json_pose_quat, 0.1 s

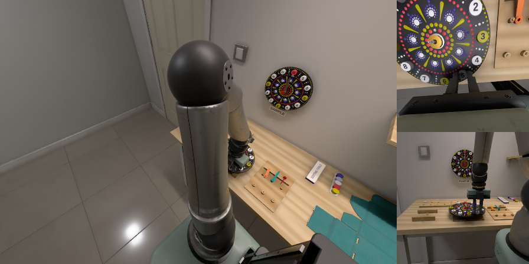R 165 -261 55, 0 0 -100, -100 -1 0, 20. Base. Camera -7 97 673, 53 -46 -72, -66 -76 0
{"arm": {"position": [0.165, -0.261, 0.055], "rotation": [0.000, -0.712, 0.702, 0.000], "gripper": 0.020}, "base": [0.000, 0.000, 0.000]}

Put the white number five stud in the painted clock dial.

{"arm": {"position": [0.165, -0.261, 0.048], "rotation": [0.000, -0.713, 0.702, 0.000], "gripper": 0.000}}
